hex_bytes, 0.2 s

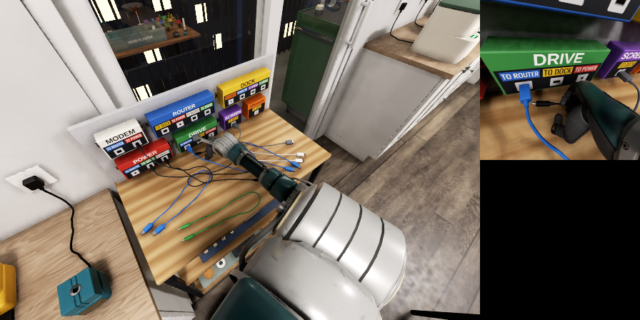R -151 672 560, -44 90 -2, -2 1 100, 9, tips 17 30 106, 17 65 108, 7 43 74, -10 40 66, -21 39 60. Base. Head -52 52. Camera 672, 0 79 62, 100 0 0

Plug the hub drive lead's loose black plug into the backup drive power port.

80D8137CF79A7B68D5D8080080080080080D800800800800800800800800800800800800800800800
